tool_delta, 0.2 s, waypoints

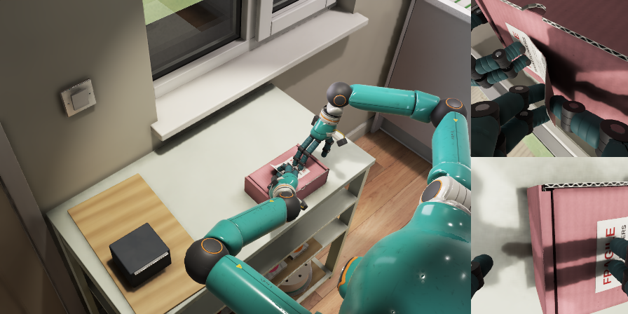R 263 1178 1042, -22 96 -18, -73 -28 -62, 111, tips 0 -64 146, 12 64 146, -12 65 146. L 160 1139 947, 5 49 87, -68 65 -33, 0, tips 0 8 145, 12 -9 147, -12 -4 146. Base. Camera 1242, 2 75 66, 100 -2 0

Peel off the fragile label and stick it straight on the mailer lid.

R501496511501501500488t500500500i500497501m500496501 L501500501500500500501t500496499i500504498m500505498 B500500500
